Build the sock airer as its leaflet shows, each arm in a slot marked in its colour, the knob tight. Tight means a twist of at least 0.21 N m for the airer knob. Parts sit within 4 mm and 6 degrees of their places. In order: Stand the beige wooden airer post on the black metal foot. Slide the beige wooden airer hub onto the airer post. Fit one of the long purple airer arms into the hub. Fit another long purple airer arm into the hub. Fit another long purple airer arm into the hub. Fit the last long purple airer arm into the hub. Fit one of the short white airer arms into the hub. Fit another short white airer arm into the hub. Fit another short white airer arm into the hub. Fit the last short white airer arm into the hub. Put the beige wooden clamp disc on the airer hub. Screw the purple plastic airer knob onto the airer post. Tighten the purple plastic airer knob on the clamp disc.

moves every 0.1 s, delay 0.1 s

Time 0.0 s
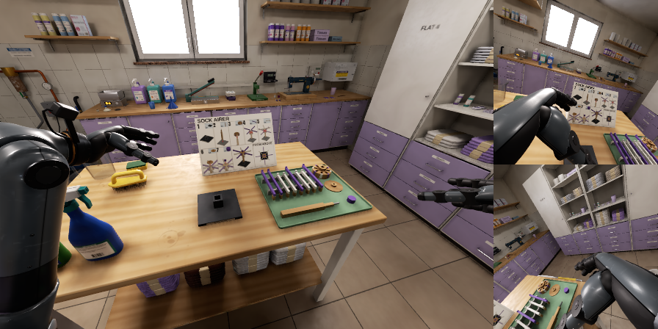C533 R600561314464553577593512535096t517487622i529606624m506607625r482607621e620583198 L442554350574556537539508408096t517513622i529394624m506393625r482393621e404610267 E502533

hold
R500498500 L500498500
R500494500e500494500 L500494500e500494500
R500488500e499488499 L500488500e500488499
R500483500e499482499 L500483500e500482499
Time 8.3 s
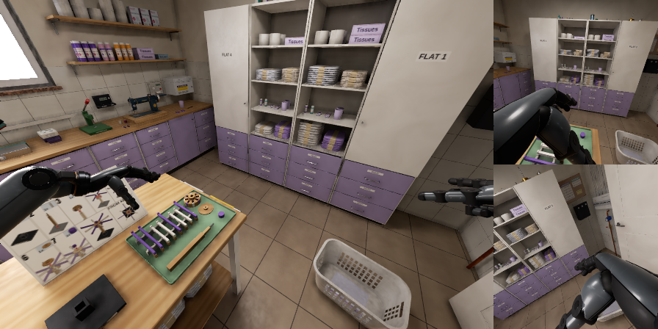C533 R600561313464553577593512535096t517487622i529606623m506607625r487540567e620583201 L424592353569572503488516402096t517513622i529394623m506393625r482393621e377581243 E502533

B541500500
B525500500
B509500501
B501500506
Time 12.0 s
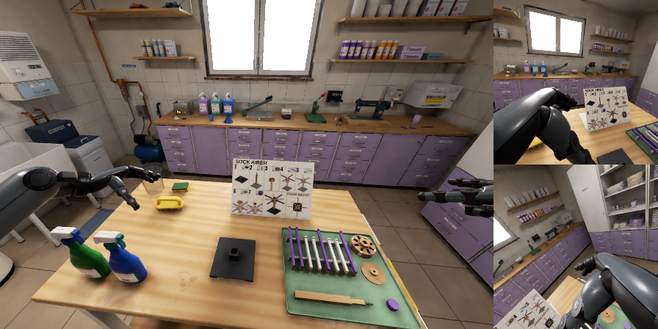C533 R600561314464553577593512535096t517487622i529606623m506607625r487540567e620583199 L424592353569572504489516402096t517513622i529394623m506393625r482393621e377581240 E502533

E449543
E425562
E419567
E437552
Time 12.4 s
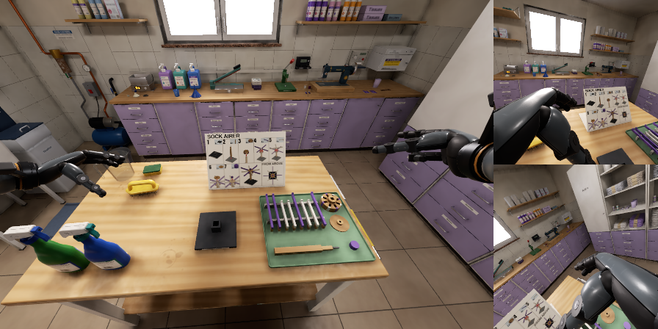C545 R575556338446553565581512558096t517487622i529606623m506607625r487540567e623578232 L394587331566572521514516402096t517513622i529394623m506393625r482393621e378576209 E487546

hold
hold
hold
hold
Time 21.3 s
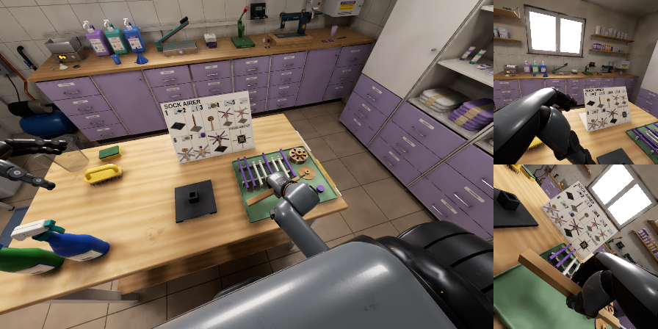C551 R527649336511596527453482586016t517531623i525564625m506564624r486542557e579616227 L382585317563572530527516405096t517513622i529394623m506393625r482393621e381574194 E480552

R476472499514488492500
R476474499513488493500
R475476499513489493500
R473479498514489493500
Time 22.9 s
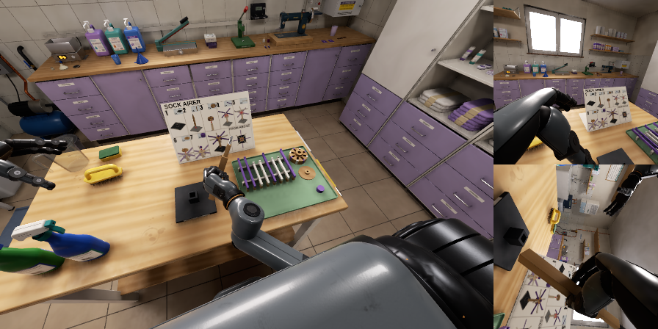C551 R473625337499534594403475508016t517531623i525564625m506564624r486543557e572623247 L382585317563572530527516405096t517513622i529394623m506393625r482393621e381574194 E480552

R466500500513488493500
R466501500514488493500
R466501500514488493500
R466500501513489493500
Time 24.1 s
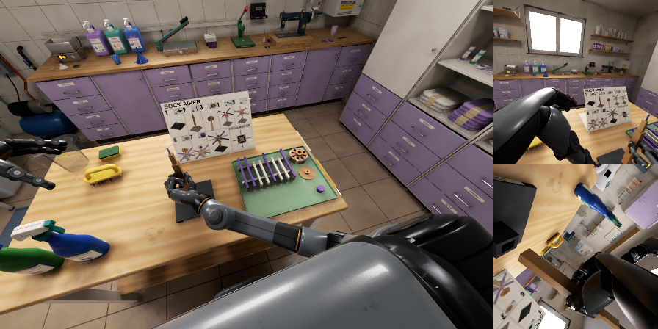C551 R444631337472500596404500472016t517531623i525564625m506564624r486543557e564622273 L382585317563572530527516405096t517513622i529394623m506393625r482393621e381574194 E480552

hold
hold
hold
R503505500500499499500
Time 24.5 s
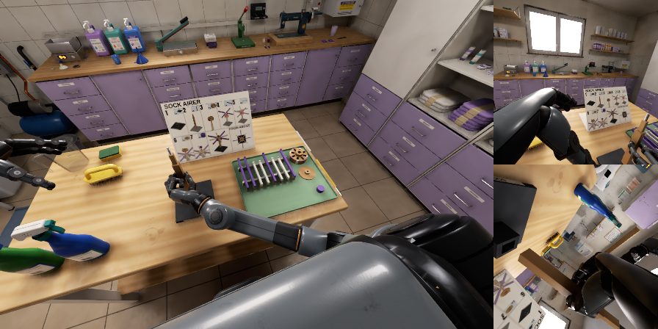C551 R444631337472500596404500472016t517531623i525564625m506564624r486543557e564622273 L382585317563572530527516405096t517513622i529394623m506393625r482393621e381574194 E480552

R505510500
R504513500
R501513500
R500511500
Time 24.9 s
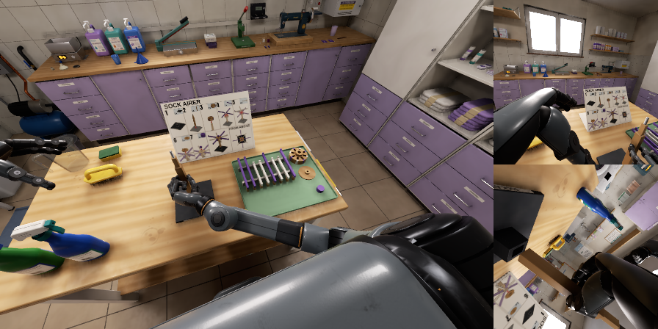C551 R445637337471501596404501471016t517531623i525564625m506564624r486543557e566621277 L382585317563572530527516405096t517513622i529394623m506393625r482393621e381574194 E480552

R500508500
R500504500
hold
hold
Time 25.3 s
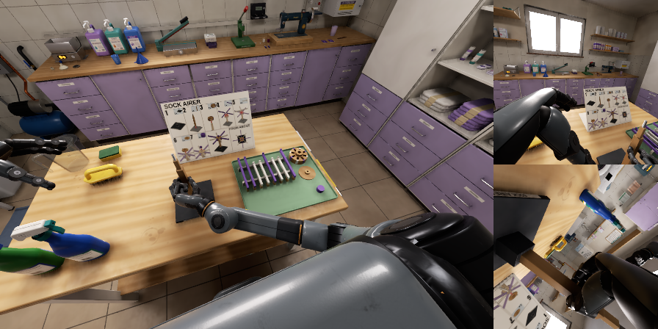C551 R445638337471501596404501471016t517531623i525564625m506564624r486543557e566620278 L382585317563572530527516405096t517513622i529394623m506393625r482393621e381574194 E480552

Rt504524491i499487495
hold
R500500500
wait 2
R500506500
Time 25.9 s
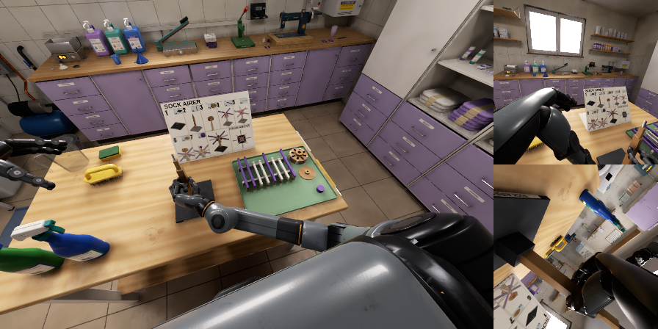C551 R445638337471501596404501471016t517531623i525564624m506564624r486543557e566620278 L382585317563572530527516405096t517513622i529394623m506393625r482393621e381574194 E480552

R500512500
R500515499500500499500
R500515500
R500514500
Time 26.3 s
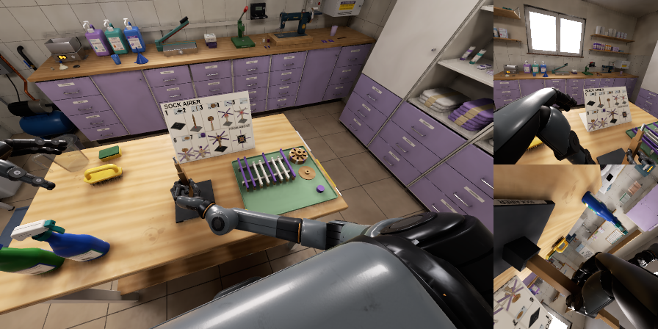C551 R445643337471501596404502471016t517531623i525564624m506564624r486543557e565619281 L382585317563572530527516405096t517513622i529394623m506393625r482393621e381574194 E480552

R500512500
R500507500
hold
R501501499
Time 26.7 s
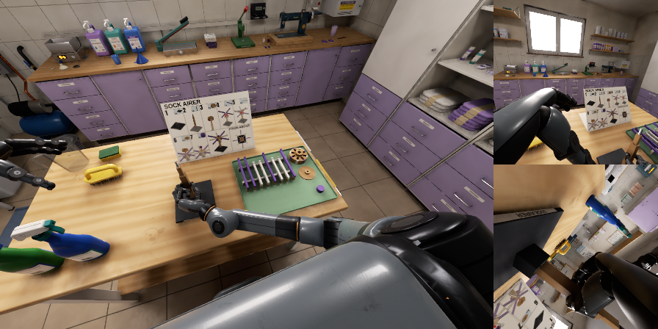C551 R445647337471501596404502471016t517531623i525564624m506564624r486543557e564619282 L382585317563572530527516405096t517513622i529394623m506393625r482393621e381574194 E480552

hold
R500501500t503518494i499490497m500491496
Rt501506498i500497499m500497499
Rt500499500i500501500m500501500
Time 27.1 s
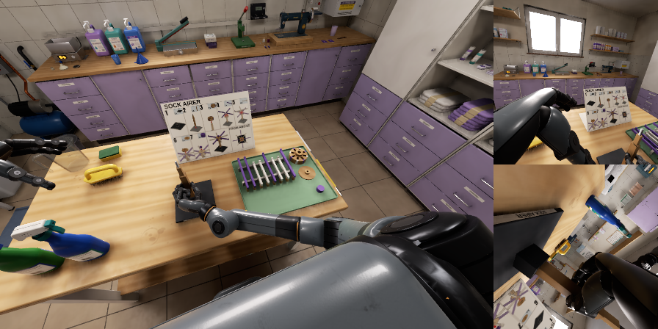C551 R445647337471501596404502471017t517531623i525564624m506564624r486543557e564619282 L382585317563572530527516405096t517513622i529394623m506393625r482393621e381574194 E480552

Rt500499500
Rt500499500i500502500m500502500
Rt500498500i500502500m500502500
R501500499t500494500i501506500m500506500r500499502
R503500490t500488500i501511500m500511500r500499505
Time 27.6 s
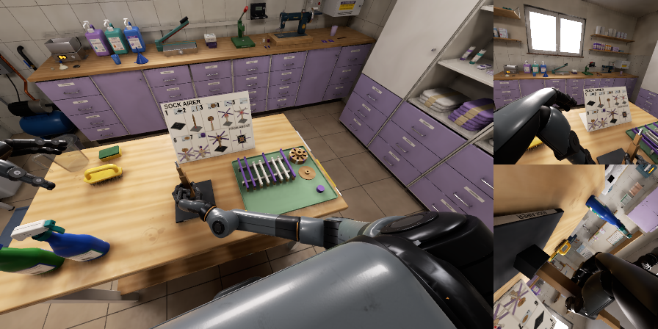C551 R445648337471501596404502471027t517525623i526569624m506569624r487542558e565619282 L382585317563572530527516405096t517513622i529394623m506393625r482393621e381574194 E480552

R507499481t500485500i501515500m500515500r500498506
R516497473498502501500i501511500m500511500r500498506
R524495472495504503500r500499505
R532494484492508506500r500500504
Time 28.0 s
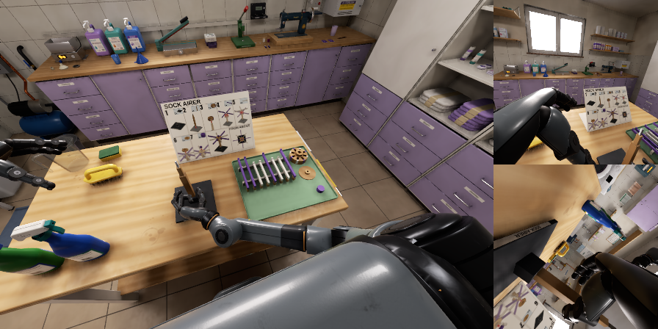C551 R451647327473504596404499473052t517513623i527581624m506581624r487540564e571621273 L382585317563572530527516405096t517513622i529394623m506393625r482393621e381574194 E480552

R536492501489511508500
R538491510488512508500e521497474
R538491513488512508500e520496474
R538491512488512508500e518496475
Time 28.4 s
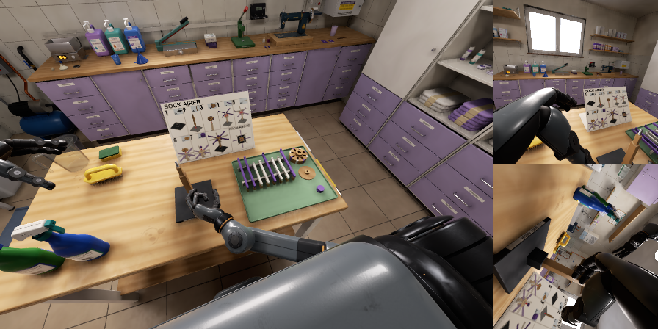C551 R468644329488519597402485491054t517512623i527582624m506582624r487541566e580619262 L382585317563572530527516405096t517513622i529394623m506393625r482393621e381574194 E480552

R538491511488512508500
R538491511488512508500
R538492513488512508500
R537494515488512509500
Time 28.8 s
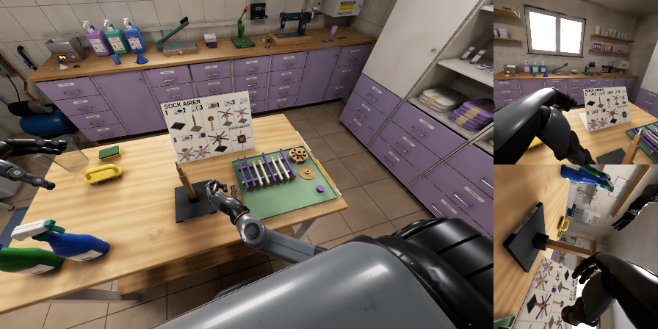C551 R487640335502538592405472514054t517512623i527582624m506582624r487541566e587617252 L382585317563572530527516405096t517513622i529394623m506393625r482393621e381574195 E480552

R537495517488513509500
R537496519488513508500
R536497520488512508500
R535498522488512508500
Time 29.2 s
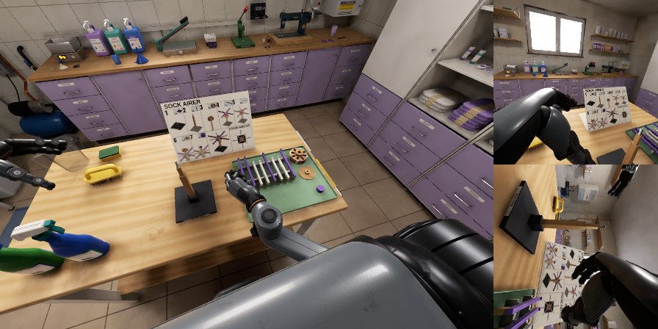C551 R501639342511554584413465534054t517512623i527582624m506582624r487541566e591614246 L382585317563572530527516405096t517513622i529394623m506393625r482393621e381574194 E480552

R535499524488512508500
R535500526487512508500
R535501527487512508500e510494514
R534502529488512508500e510494518
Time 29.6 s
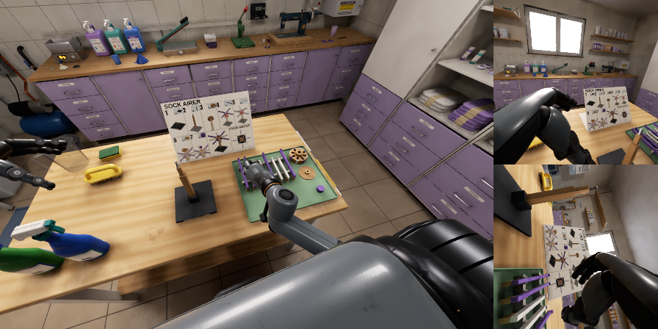C551 R516640352517570569425464555054t517512623i527582624m506582624r487541566e595612249 L382585317563572530527516405096t517513622i529394623m506393625r482393621e381574194 E480552

R534504531488512508500e508494519
R533504532488512508500
R533505532487512508500
R534505532487512508500
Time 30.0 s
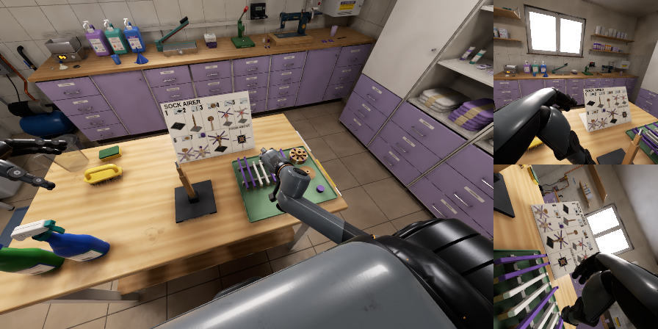C551 R533643367518585549443468576054t517512623i527582624m506582624r487541566e598610258 L382585317563572530527516405096t517513622i529394623m506393625r482393621e381574194 E480552

R534505533488512508500
R534505533488512508500
R534506532487512508500
R534506532487512508500
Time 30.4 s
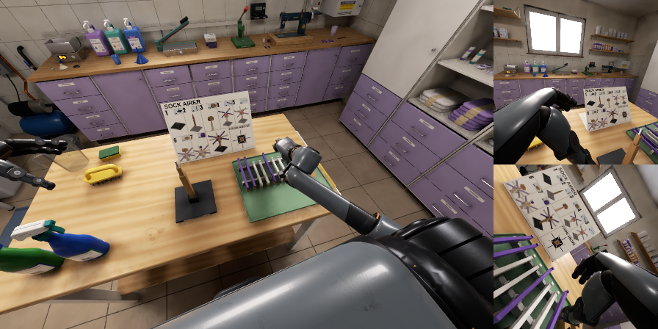C551 R545645378515593532458477588054t517512623i527582624m506582624r487541566e600606268 L382585317563572530527516405096t517513622i529394623m506393625r482393621e381574194 E480552

R534506533488512508500
R534505533488512508500
R534505532488512508500
R532506531488511507500
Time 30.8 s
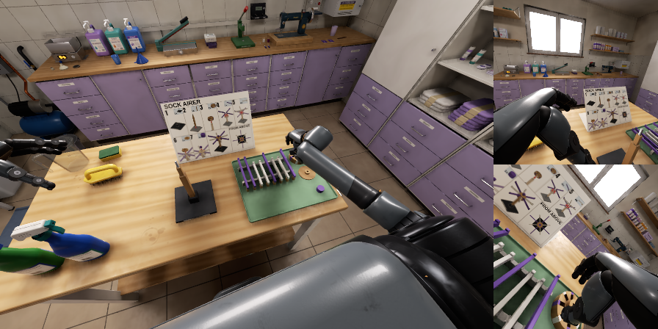C551 R560648392507599512477490597054t517512623i527582624m506582624r487541566e599602280 L382585317563572530527516405096t517513622i529394623m506393625r482393621e381574194 E480552

R529507528489510506500
R522511520492507505500
R514516512495505503500
R507518506498503502500
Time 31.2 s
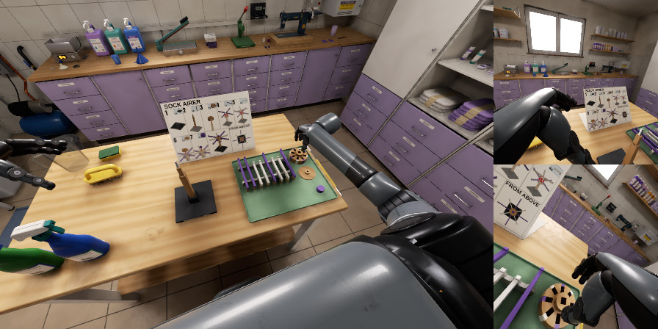C551 R570653400500600499489501599054t517512623i527582624m506582624r487541566e595599290 L382585317563572530527516405096t517513622i529394623m506393625r482393621e381574194 E480552

R502516502
R500510500
R500503500
hold
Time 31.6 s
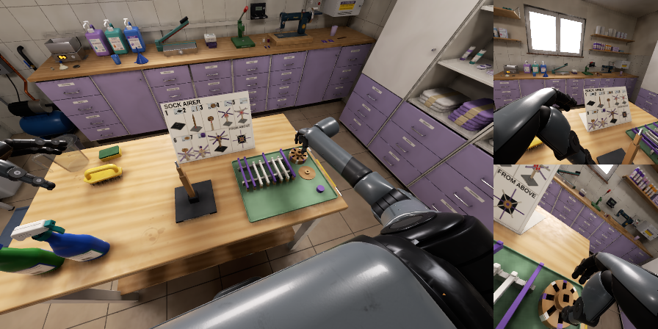C551 R570657401500600499490501599054t517512623i527582624m506582624r487541566e593600291 L382585317563572530527516405096t517513622i529394623m506393625r482393621e381574194 E480552

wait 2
R501505500501500499500t500503500i500499500m500499500
R502510500t501512499i500495500m500495499r500500499
R501513500501500500500t500504500i500498500m500499500r500499500
R500513500t501511499i500494500m500494499r500500498
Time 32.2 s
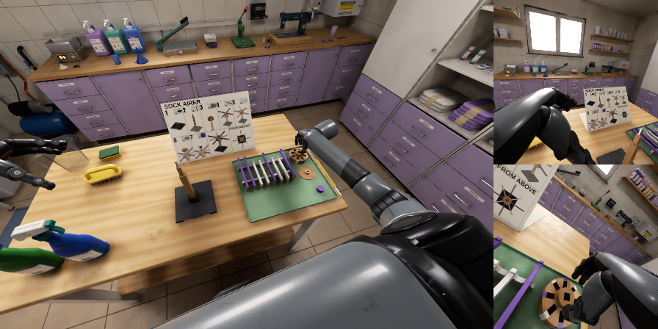C551 R571661401500600500490500599043t517519623i526579624m506579624r487540566e592601290 L382585317563572530527516405096t517513622i529394623m506393625r482393621e381574194 E480552

R500513500t500496500i500501500m500500501r500500501
R500511500i500501500
R500510500t499493501i500502500
R500509500m500501500
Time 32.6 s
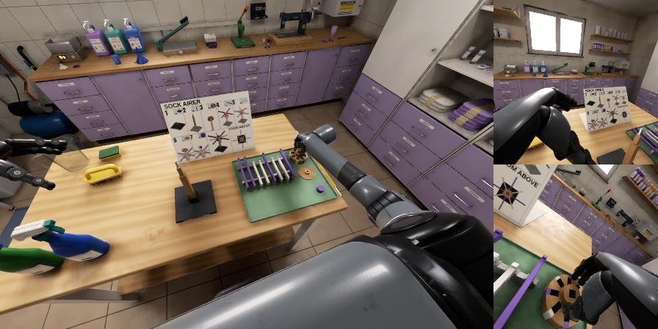C551 R571666401500600500490500599046t517516623i526579624m506578625r487540567e591603291 L382585317563572530527516405096t517513622i529394623m506393625r482393621e381574194 E480552

R500506500
hold
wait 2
Rt500507500i499495500m500494500
Rt500511500i499489500m500489500
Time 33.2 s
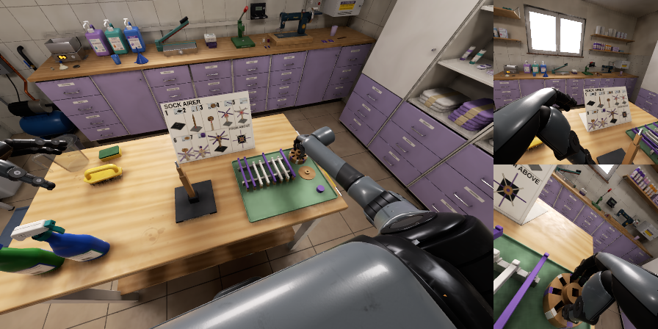C551 R571667401500600500490500599047t517515624i526578625m506578625r487540567e590603291 L382585317563572530527516405096t517513622i529394623m506393625r482393621e381574194 E480552

Rt501507499i500497500m500497499r500500499
Rt500500499i500499500m500499500r500499500
Ri500497500m500499500
Rt500507499m500495499r500500499
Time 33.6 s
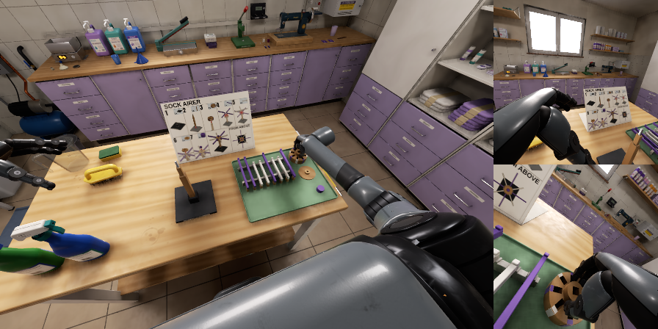C551 R571668401500600500490500599036t517520623i526573625m506573625r487540567e590603291 L382585317563572530527516405096t517513622i529394623m506393625r482393621e381574194 E480552

Rt501518497i499491499m500491498r500500497
Rt502527493i499488497m500488496
Rt502524493r500500497
Rt503524493i499486496m500486495r500500497
Rt503524493r500500497
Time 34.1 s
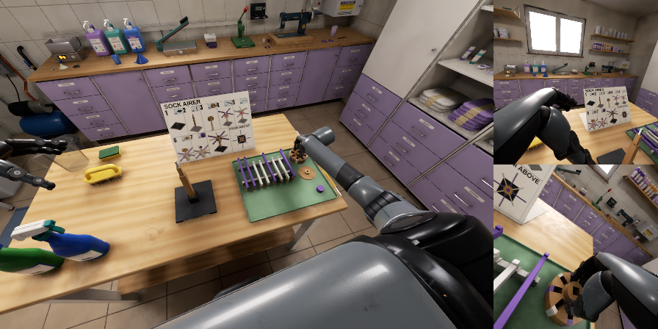C551 R571668401500600500490500599030t516524623i526570625m506571624r487540563e590603291 L382585317563572530527516405096t517513622i529394623m506393625r482393621e381574194 E480552

Rr500500497
Rm500487496r500500497
hold
R501494500t503523494i499488497r500501498
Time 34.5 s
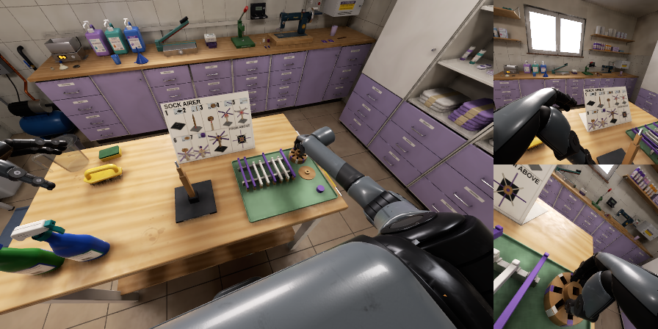C551 R571667401500600500490500599030t516524623i526570624m506570624r487540560e590603291 L382585317563572530527516405096t517513622i529394623m506393625r482393621e381574194 E480552

R501484500
R498472500t502522494m500488496r500501498e512491499
R495460498500499500500t502520494i499489497m500489496r500501499
R486457493500495500500t502519495i499490498m500490497r500501499
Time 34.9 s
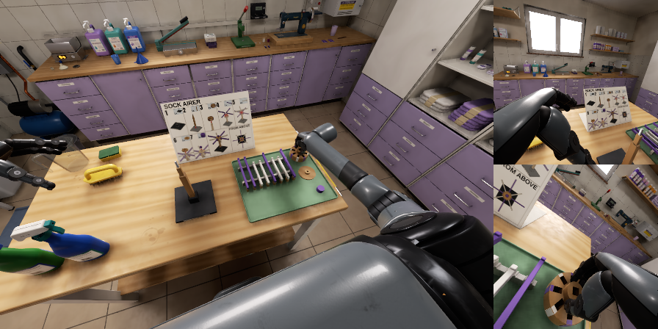C551 R570659401500600500490500599030t517524623i526570624m506570624r487541557e594600290 L382585317563572530527516405096t517513622i529394623m506393625r482393621e381574194 E480552

R472463485500490500500r500501499
R462470480500487500500r500501499
R458472479500487500500
R458473479499487500500
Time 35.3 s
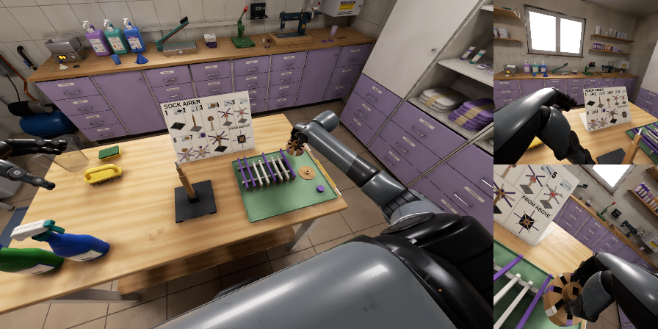C551 R558644395500600501475499597030t517523623i526570625m506570625r486542556e598597288 L382585317563572530527516405096t517513622i529394623m506393625r482393621e381574194 E480552

R458473479499486501500
R457473479500486501500
R457473479500486501500t501518496
R458473479500486500500i499491498
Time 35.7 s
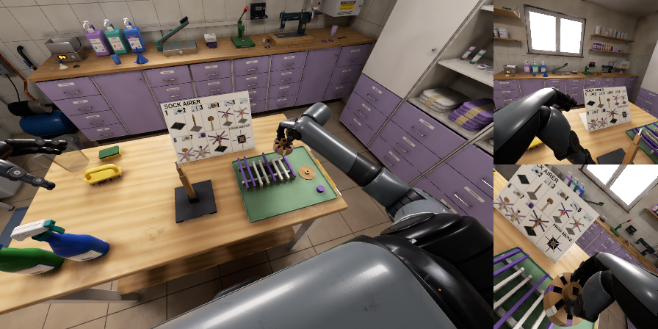C551 R539633386500600501456499590030t517523623i526570625m506570625r486543556e599596290 L382585317563572530527516405096t517513622i529394623m506393625r482393621e381574194 E480552

R458473479499486500500m500491497
R458473479499486501500t502518496
R458472479500486501500t502517496
R458473479500486500500
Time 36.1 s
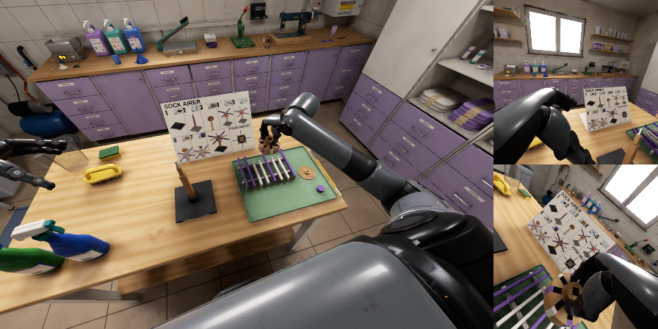C551 R522622377500600500439500579030t517523624i526569625m506570625r486543556e596594295 L382585317563572530527516405096t517513622i529394623m506393625r482393621e381574194 E480552

R458473479500486500500
R458473479500487501500i499492498
R457473479499487501500
R457473478499486501500
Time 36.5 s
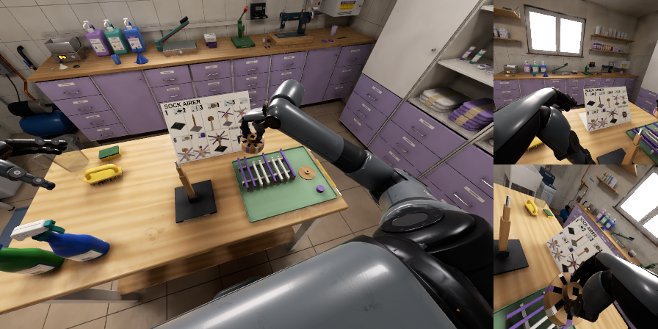C551 R501609367500600500423500563030t517523624i526569625m506570625r486543556e589592304 L382585317563572530527516405096t517513622i529394623m506393625r482393621e381574194 E480552

R458472479500486501500
R458473479500486500500
R458473478500486500500
R458475478500486501500
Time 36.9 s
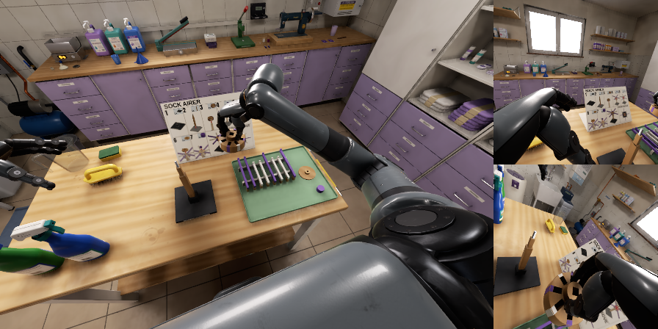C551 R485599359500600500412500548030t517523624i526569625m506570625r486543556e577589313 L382585317563572530527516405096t517513622i529394623m506393625r482393621e381574194 E480552

R457477478500487501500
R455481477500487500500
R453486476500486501500
R453492476500486501500
